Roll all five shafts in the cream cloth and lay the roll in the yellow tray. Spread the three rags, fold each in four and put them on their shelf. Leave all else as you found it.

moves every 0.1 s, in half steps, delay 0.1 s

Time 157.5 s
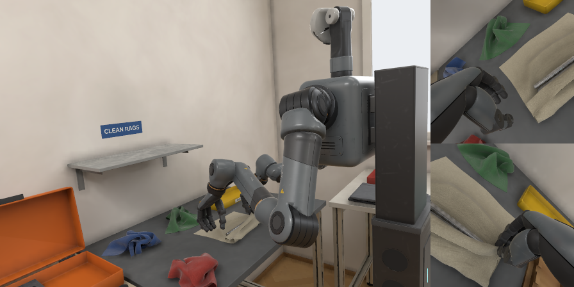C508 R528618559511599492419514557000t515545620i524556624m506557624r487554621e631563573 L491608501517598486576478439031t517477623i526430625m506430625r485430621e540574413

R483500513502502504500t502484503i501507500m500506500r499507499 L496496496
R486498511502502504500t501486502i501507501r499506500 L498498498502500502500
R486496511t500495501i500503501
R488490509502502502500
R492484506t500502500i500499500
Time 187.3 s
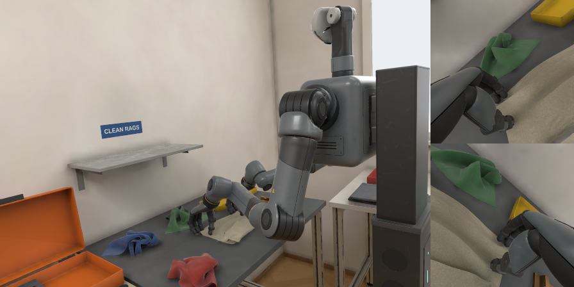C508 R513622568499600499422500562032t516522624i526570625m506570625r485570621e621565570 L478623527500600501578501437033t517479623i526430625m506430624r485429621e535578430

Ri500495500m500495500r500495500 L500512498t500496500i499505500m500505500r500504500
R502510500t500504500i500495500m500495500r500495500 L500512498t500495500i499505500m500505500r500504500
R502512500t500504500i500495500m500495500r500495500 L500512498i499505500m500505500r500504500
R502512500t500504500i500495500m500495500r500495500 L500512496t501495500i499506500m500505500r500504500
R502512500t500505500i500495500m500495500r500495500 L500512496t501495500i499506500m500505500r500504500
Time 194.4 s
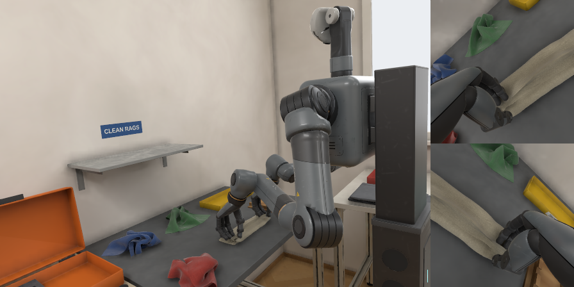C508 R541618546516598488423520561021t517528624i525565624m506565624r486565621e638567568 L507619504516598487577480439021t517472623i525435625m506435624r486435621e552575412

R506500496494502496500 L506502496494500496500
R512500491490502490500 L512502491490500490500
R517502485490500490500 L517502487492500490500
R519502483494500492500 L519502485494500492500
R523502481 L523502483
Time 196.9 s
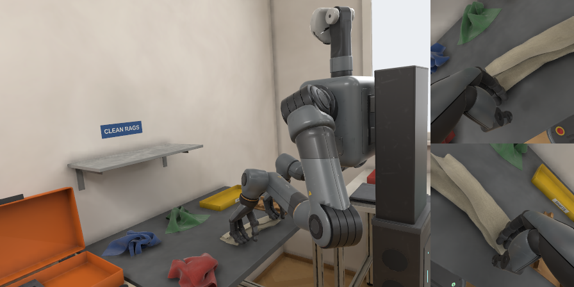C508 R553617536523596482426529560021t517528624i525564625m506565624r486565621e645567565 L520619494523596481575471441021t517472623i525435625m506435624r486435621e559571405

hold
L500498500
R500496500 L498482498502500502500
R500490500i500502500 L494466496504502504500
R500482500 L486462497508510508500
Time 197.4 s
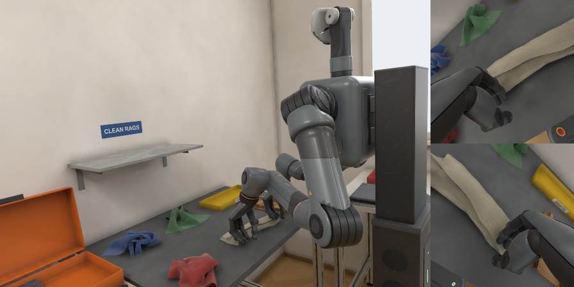C508 R553616537523596482426529560021t517528624i525566625m506565624r486565621e645567565 L519615494521596483575473440021t517472623i525435625m506435624r486435621e559571404

R498476500498500500500i500499500 L478468499511518512500
R494472500 L474480501511522512500
R488472501498498498500 L474492503512524510500
R476476507498498496500 L474496503512526509500
R468480511496500496500t500503500i500497500m500498500r500497500 L476496503512526509500t500498500i500503500m500502500r500502500
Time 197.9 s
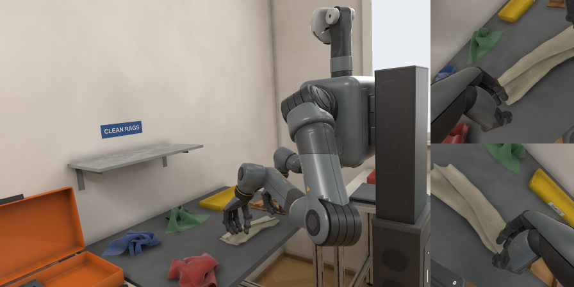C508 R551610537524595481426531559021t517528624i525565625m506565624r486565621e641567566 L512610495508599490562487423021t517472623i525435625m506435624r486435621e554566396

R466484511496500496500t500505500i499494500m500496500r500494500 L474496503514526509500t500496500i500505500m500505500r500504500
R463488512496500494500t500505500m500496500 L474496501514526509500i500505500r500504500
R462492510496500494500t500504500m500496500 L474496501514526509500t500496500m500504500r500504500
R461492512496500496500t500506499i500496499m500499500 L474498501514524507500t500499500i500501500m500499500
R463492512496500496500t500501500i500500499m500499500 L474498501514524507500t500496499i500504499m500501500
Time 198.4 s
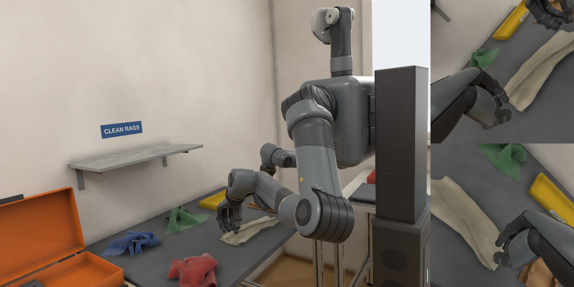C508 R541606540529593477427537558008t517535623i525558625m506560624r486559621e630568567 L504609496500600501542501409011t517467623i525440625m506440624r486440621e546559389

R463492512496500496500i500501500m500499500e460492506 L474498503514526507500t500499500i500501500
R463492512496500496500e458492506 L476500505514526505500t500498500i500502500
R461492512496502496500e458494502 L476502507514526503500t501492498i500504498m500502499
R460496510494502496500 L478504507516526503500t500501500i500500499m500501500
R462498510494500494500 L480506509516526503500t500502501i500497500
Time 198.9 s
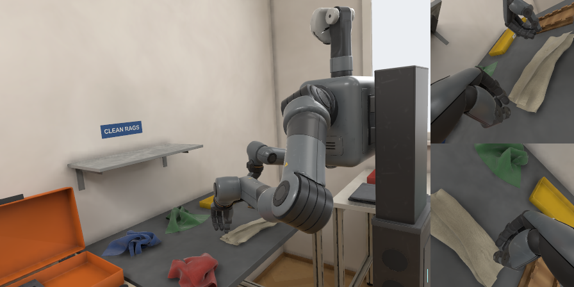C508 R530605543533590473429543556009t517535624i525559625m506559624r486559621e618566568 L497609498497599515518516403002t517462622i524445623m506442624r486440621e533548385

R462498510496500494500 L480506509516526501500m500499501
R462500508496500496500 L480506509514524501500i500498501
R466504509496500496500 L482506507514522501500
R470504507496500496500 L486508507512522499500
R472504505496500496500 L480508503508518498500e424434535
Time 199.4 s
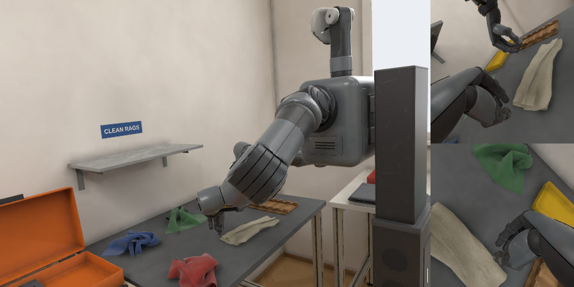C508 R520605545539587469432550554009t517535624i525559625m506559624r486559621e607564567 L492611500502596529494529405008t517466624i525441625m506441625r486440621e511531388

R474504507496500496500 L478506503508516498500e459470524
R476504505496500496500 L486504507510516498500e491514514
R474502505496500498500 L488502509512518497500e516552507
R472504503496500498500 L484504507512524497500e522568511
R472504505498500496500 L480504509514526497500
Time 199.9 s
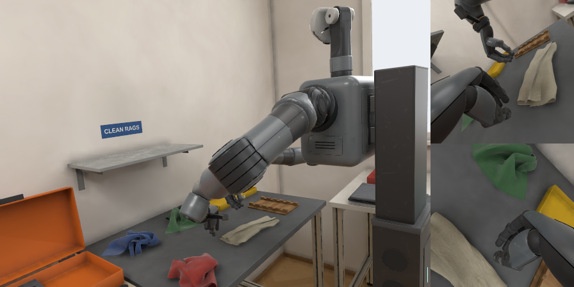C508 R513606546542584466434554552009t517535624i525559625m506559624r486559621e599561565 L487612502508593537480538410008t517466624i525441625m506441625r486440621e509536393

R476504505498500496500 L478506511514526497500
R480504505498502498500 L480506509512522495500
R486502503498500498500 L486504507508516496500
R492500502498500498500 L492502504506510498500
hold
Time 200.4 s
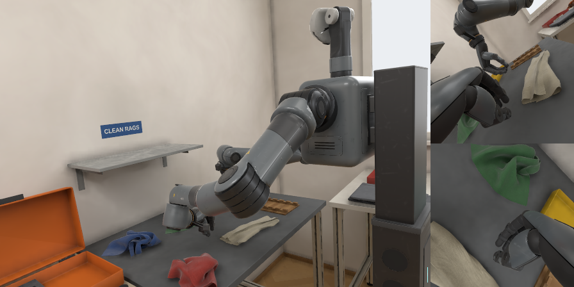C508 R508607547545582464436557551009t517535624i525559625m506559624r486559621e593559564 L483613505519588544466548419008t517466624i525441625m506441625r486440621e510547400

hold
hold
hold
R508500500502500502500 L504500502496496502500
R516500501504502504500 L508498502494488502500
R524498499506504506500 L512494503490482504500
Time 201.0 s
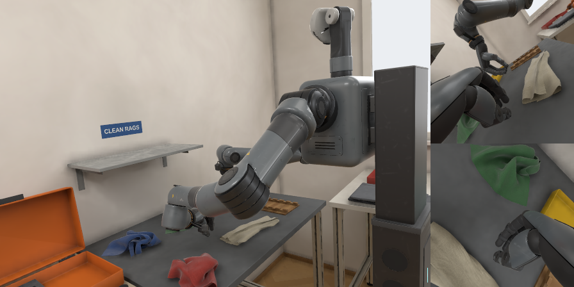C508 R509607547543583465435556552009t517535624i525559625m506559624r486559621e595560564 L483613505517589543467546418008t517466624i525441625m506441625r486440621e510546399

R530498501506504508500 L514494503488476503500
R536498502508504510500 L516494503488474503500
R538500502510506510500 L516494505488474503500e475436487
R534500499508506508500 L512496505490478504500
R526500499506504506500 L506496502492484502500
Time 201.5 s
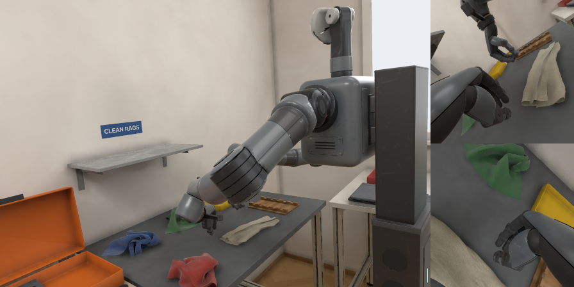C508 R518607548534589469433546559009t517535624i525559625m506559624r486559621e608564566 L486612506505593535486536408008t517466624i525441625m506441625r486440621e505532394

R520500501506504504500 L502500498492484500500e482462503
R522500501506504504500 L508498502494486500500
R528500499508504506500 L518492509494486500500e529532483
R534498499510504508500 L518490507492482500500e561572475
R540498500510504510500 L512492503488476501500e579588475
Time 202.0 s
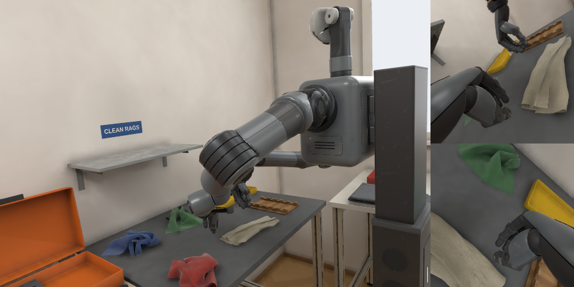C508 R525607548526593475433536565009t517535624i525559625m506559624r486559621e617567567 L489611507501596528501528404008t517466624i525441625m506441625r486440621e509534392

R542498500510506510500 L508494502486472501500e579586487
R542502500512506510500 L508496504486470499500
R540504498512506510500e548500504 L510500506488472499500
R538504494512506510500 L512502509488472499500
R538504492512506510500 L514506509486472497500
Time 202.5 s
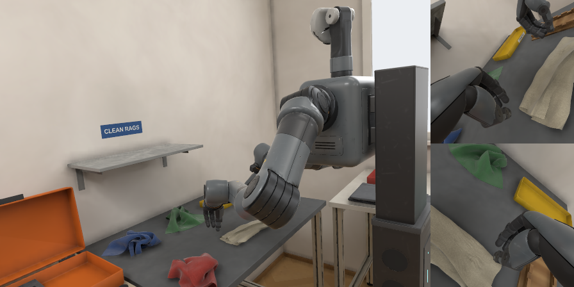C508 R536607548515598483434522572009t517535624i525559625m506559624r486559621e631567568 L492611507496599515527516405008t517466624i525441625m506441625r486440621e528555393

R539508488512504509500 L514506509488474497500
R537510488514504509500 L514506511488474495500
R535510487514506511500 L514506511488472495500
R533512485512506510500 L514506509488472495500
R527516487510504508500 L516508509488474493500
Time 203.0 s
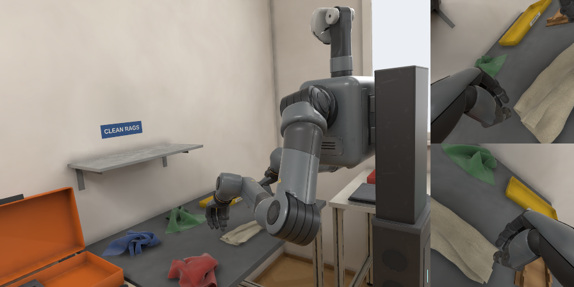C508 R545609545505600494436508577009t517535624i525559625m506559624r486559621e642568565 L496612509498600504549505413008t517466624i525441625m506441625r486440621e537567401

R518522493506502504500 L514510509490474494500
R510524496504500502500 L510516506492480496500
R504520498 L506524504496490498500
R502512500 L504520502498496498500
R500504500 L502508500
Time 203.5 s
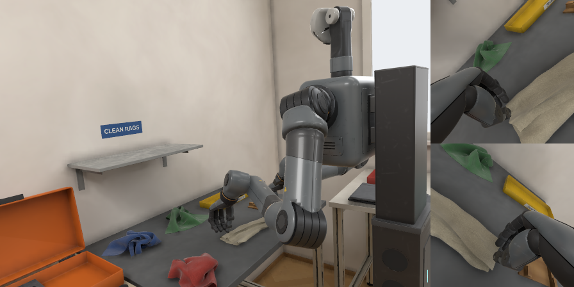C508 R548614544502600498437503578009t517535624i525559625m506559624r486559621e646568564 L499617511502600498564497423008t517466624i525441625m506441625r486440621e542572408

L500502500
hold
hold
R496504504 L498502504
R492510510500502500500e492496506 L494508508502500502500
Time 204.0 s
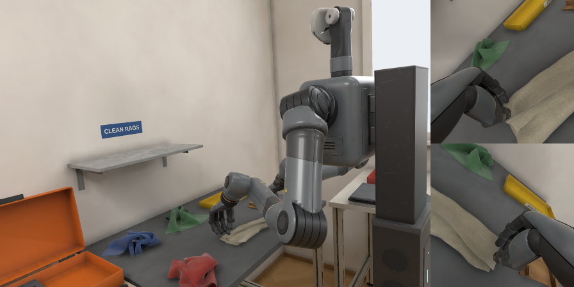C508 R548614544502600498437503578009t517535624i525559625m506559624r486559621e645568564 L499617511502600497564497423008t517466624i525441625m506441625r486440621e542572408

R492516510 L492514508
R498522506 L496518504
R500518500 L500514502
hold
hold
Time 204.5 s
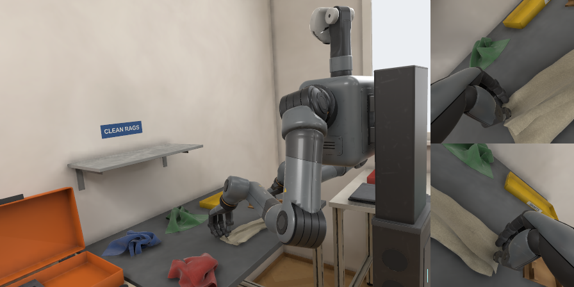C508 R547619545502600498438503578009t517535624i525559625m506559624r486559621e644568564 L498621512501600498564498423008t517466624i525441625m506441625r486440621e542572409

hold
hold
R500504500 L500504500
R502510500 L500510498
R502512500 L500512498
R500510500 L500510500
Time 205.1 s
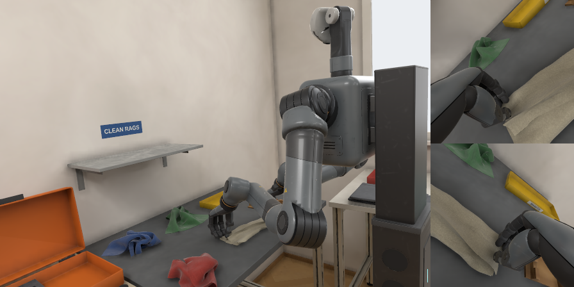C508 R547620545502600498438503578009t517535624i525559625m506559624r486559621e645568564 L498622512501600498564498423008t517466624i525441625m506441625r486440621e542572409

R500508500 L500508500
R500506500 L500506500
R500506500 L500508500
hold
hold
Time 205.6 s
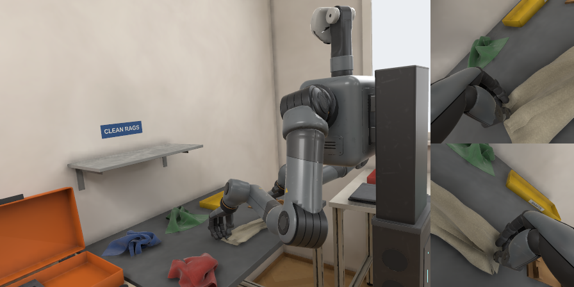C508 R547621545501600498438502578008t517535623i525559625m506559624r486559621e645568564 L498623512501600499564498423008t517466624i525441624m506441625r486440621e542572409

R500506502
Lt499500500
R500506500
hold
Ri500499500 Li500499501m500499500
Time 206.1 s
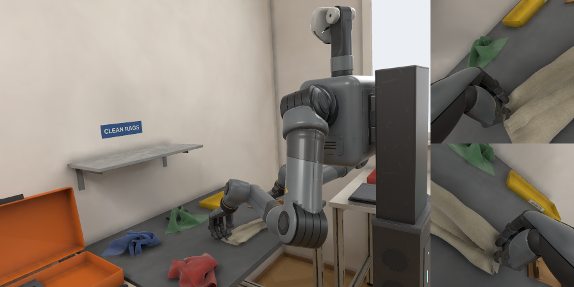C508 R547621545501600498438502578008t517535623i525559625m506559624r486559621e645568563 L498623512501600499564498423008t517466624i525441624m506441625r486440621e542572409

hold
Rt500499500
Lt500499500
Rt500498501
Rt500497501i500501500m500501500r500501500 Li500498500
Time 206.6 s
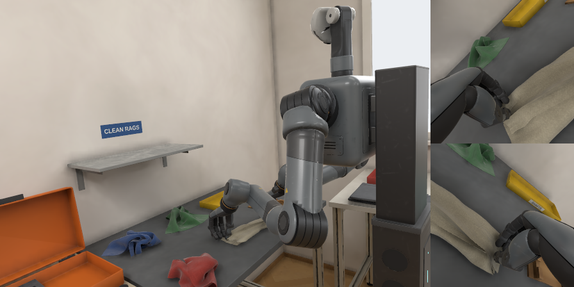C508 R547621545501600498438502578008t517535623i525559625m506559624r486559621e645568563 L498623512501600499564498423008t516466624i524442625m506441624r486440621e542572409

Rt500495501i500503500m500502500r500503500 L502508498t500502500i500495500m500497500r500498500
R502506498502500500500t500497501i500502500m500500501r500501500 L502508496t501501500i500496500m500499500r500500501
R504506496t500492500i501506500m500504500r500504500 L504508494500500500500t501506500i501492500m500494500r500496500
R506506494t500494501i500502500m500501500r500501500 L504506492t501505501i500495501m500496501r500499500
R506506494t500488501i500505500m500505500r500505500 L504508492t500511501i501490501m500491501r499494500
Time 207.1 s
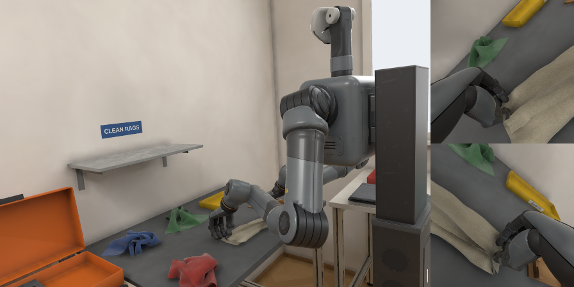C508 R547621545501600499438502578012t517533623i525563624m506562625r486563621e645568563 L498623512501600499564499423012t517466623i525437624m506437624r486438621e543572408

R504506494500500500500t500491501i500502500m500501500r500501500 L504508494t500509501i501494501m500495501r500498500
R504506494t500485500i501507500m500506500r499506500 L504508494500500500500t499514500i501489500m500491500r499494500
R504506494t500489500i500505500m500504500r500502500 L504508494t499510500i501493500m500495500r500499500
R506506494500500500500t500485500i501509500m500509500r500505500 L504508494t499515500i501490500m500491500r499494500
R506506494t500489501i501507501r500502500 L506506492
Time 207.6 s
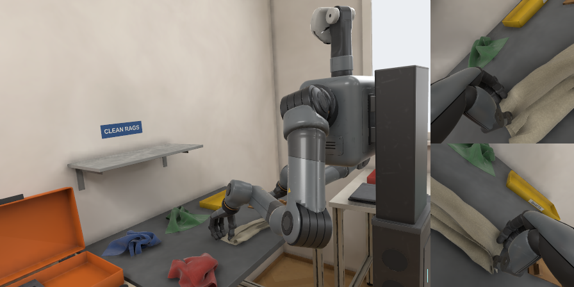C508 R548622544501600499438501578025t517525623i525567624m506566624r486568621e646569563 L499623511500600500564499423030t517475623i526428624m506429624r486433621e544572407

R504506494t500484501i501511501m500512501r499506500 L506506492500500500500t500515500m500495500r499494500
R504506494502500500500t500488501m500509501r500504500 L504508492t500513500i500499500m500499500r499494500
R504508494t500490499i501512500m500510500r499506500 L504508494t500511500i500501500
R504508496t500494499i501510500m500508500r500505500 L504508492t499510500i500499500m500498500r500495500
R504506496t500495500i501510500m500507500r500505500 L504508492500500502500
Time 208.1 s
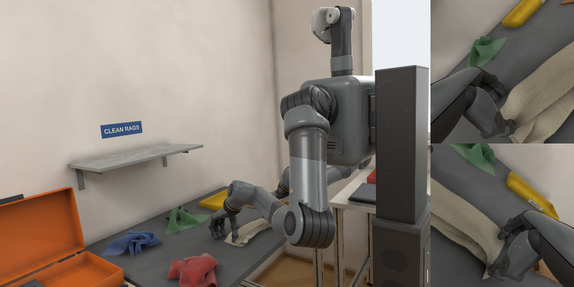C508 R549622542500600500438500578054t517509623i526579624m506580624r485575621e647569562 L500623509500600500564500423050t517489622i526422624m506423624r485424621e546571406

R504506496t500506500i500498500m500499500r500498500 L502508492t499505501
R504506498t501519499i499488499m500492499r500496500 L502508494t499503501
Rt502530496i498481498m500488499 Lt499501501
Rt502529495i499482498m500490499r500498500 Lt499500500
Rt501515497m500492499r500495500 Lt499499500
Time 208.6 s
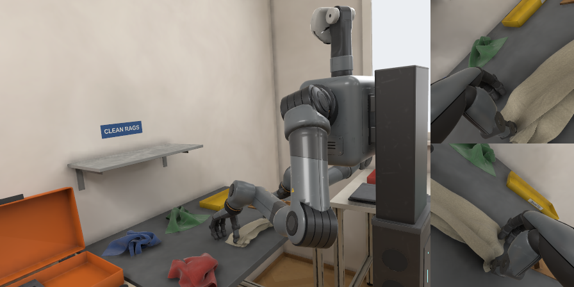C508 R550622542499600500438500578026t518529621i526570623m506574623r485574621e647569562 L501623509500600500564500423054t517491623i526421624m506421624r485421621e546571405

Rt499501501i500494500m500494500r501492500 Lt499498500
Rt499493503i500498501m500496501r501491500 Lt499498501
Rt499492503i500500501r501493500 Lt499497501
Rt499494502i500499501m500498501r500494500 Lt499496500
Rt499495501 Lt499496500
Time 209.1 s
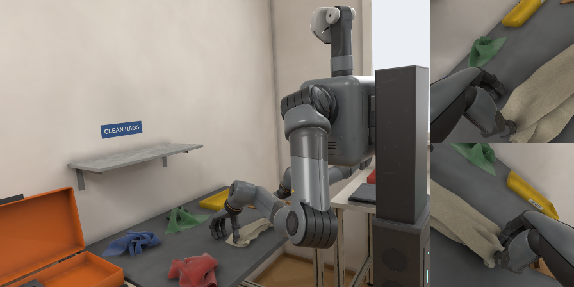C508 R550622541500600500438500578015t518533622i525563624m506567624r486563621e647569562 L501623509500600499564500423052t517489624i526421624m506421624r485421621e546571405

R500506500m500498500r500497500 L500510498502500500500t499496500
Lt500496500
Rt500497501r500498500 Lt500495500
L498510498
Rt500497501 Lt500495500
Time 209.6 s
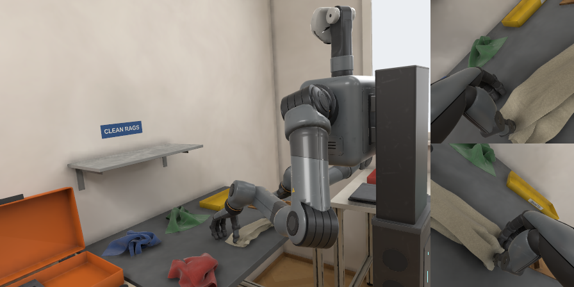C508 R550622541500600500438500578017t517530622i525562624m506565624r486559621e647569562 L501623508500600500564500423050t516488624i526421624m506421624r485421621e546571405

Ri500501500 Lt501494500
R500504500r500502500 L498506498
R500500500t500496501i500503500m500502500r499506500 L498504498
R500496500500500500500i500504501r499508500 L498500500
R500494500 L500496500
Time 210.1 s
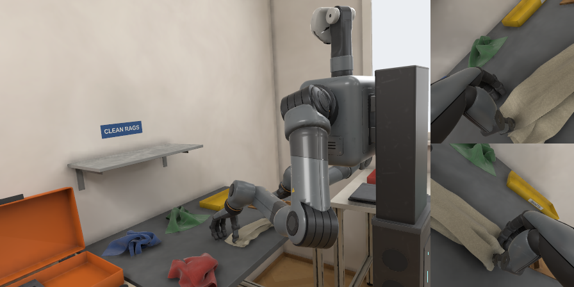C508 R550621541500600500438500578021t517528623i525564624m506566624r486562621e647569562 L501623508500600500564500423046t517484624i526421624m506421624r485421621e546571405

R498488502 L500490500
R498484502 L500484500t500501500
R498480500 L500482500t500503500
R500480500 L500480500
R500478500 L500478500
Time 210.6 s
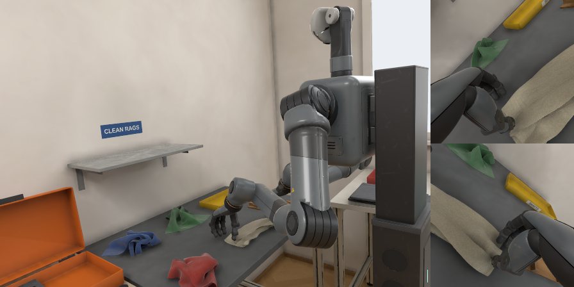C508 R550617542500600500438500578024t517526623i525567625m506567624r486567621e647569562 L501619508500600500564500423047t517484624i526421624m506421624r485421621e546570404

R498478500 L500478500
R498482502 L500480500t500501500
R498486502 L500486498
R500492502 L500492500
hold
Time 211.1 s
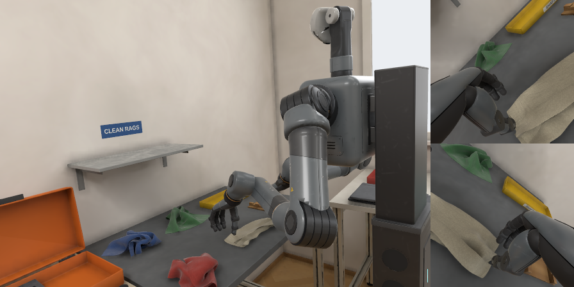C508 R549612542500600500438500578024t517526623i525567625m506567624r486567621e647569562 L501614508500600500564500423048t517485624i526421624m506421624r485421621e545570404

R500500500 L500500500
hold
Rt500497500i500503499m500503500r500503500 Lt500497500i500503500m500503500r500503500
R498500498t500492500i501508499m500509500r499509500 L496498498502506502500t500491500i499508500m500508500r501509500
R498498498498500498500t500487500i501513500m500513500r499513500 L492496496504512504500t500488500i499511500m500512500r501512500
R498498496496500496500t500485500i501515500m500515500r499514500 L488494493508516504500t500495500i500505500m500505500r500505500
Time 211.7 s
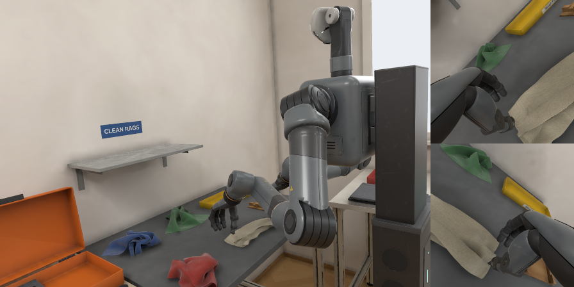C508 R549612542500600499438501578039t517519624i526575624m506575624r485575622e646569562 L500614508498600502561502420033t517478624i526429625m506429625r485429621e544569402

R496498494494500496500 L484494491508520506500t501492498i500504499m500502499r500504500
R496498494494500496500 L482492491508520506500t500499500i500501500m500502500r500503500
R496496494494502496500e488502503 L484492491510520504500t500497500i500503500m500504500
R496496496492502494500 L484494491510520504500
R494496494492500494500 L484494491510522504500t500496499m500501500
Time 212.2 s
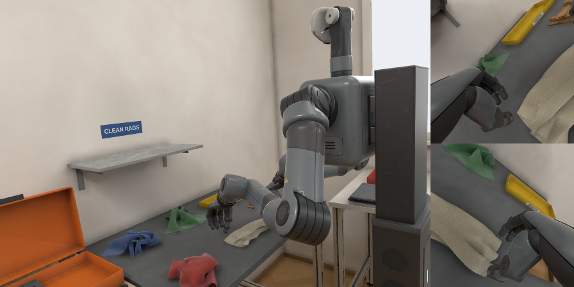C508 R548611540506600493439509578060t517509623i527585624m506585624r484584621e643570562 L495612506494599512542513410022t517472623i525434624m506434624r486434621e538561394

R494496494492500496500 L482494489510522504500t501485496i499507498m500504499
R496496494492500494500 L484494489510520502500t499500500i500499500m500500501
R496496494494502494500 L484494491510520502500t500495499i500503500m500502500
R494496494494502496500 L484494491510520502500t499507502i500498501m500499500
R494498494492500496500 L486496491508520502500
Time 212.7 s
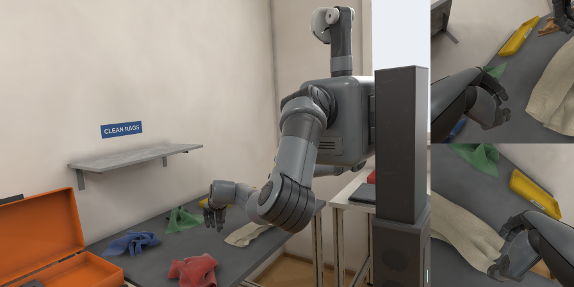C508 R547610538510599487440517578060t517509623i527585624m506585624r484584621e640571561 L491610504494598521525522406013t517466622i525436624m506436624r486434621e527549388

R496498494492500494500 L486498489508522502500m500499500
R496496494492500494500 L488500490510522500500
R496496494494500494500 L488502490510522500500
R496496494494502496500 L490504492508522500500
R494498496492502496500 L492506492508520498500
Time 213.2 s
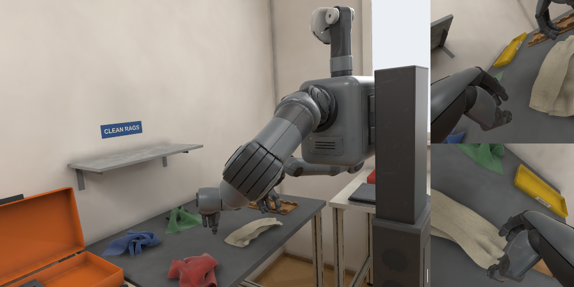C508 R546609536515597480441525577060t517509623i527585624m506585624r484584621e637572560 L488610501498595530505530405019t516471623i525435624m506435624r486434621e510529389

R496498496492500494500 L492504490508518498500
R496498496494500496500 L487504487506516500500
R496498496494500496500 L485502487506516500500
R496496494494500496500 L489502488506520498500
R494496492494502496500 L493504488508522498500
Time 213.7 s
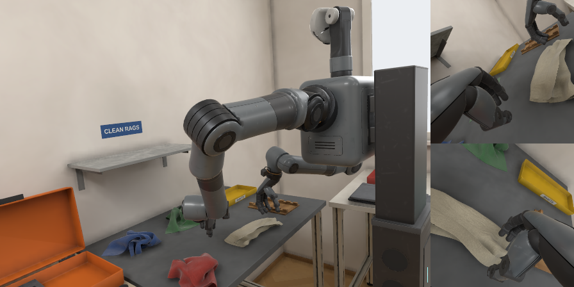C508 R545609535520595474442532575060t517509623i527585624m506585624r484584621e634573558 L484610499504593536489536408019t516471623i525435624m506435624r486434621e495511400

R494500492492502494500 L495506488508522496500
R494506492492500494500 L493508488508522496500
R494512492 L490506490508522498500
R494514492498500498500 L490506490506522496500
R496514492 L488504490506522496500
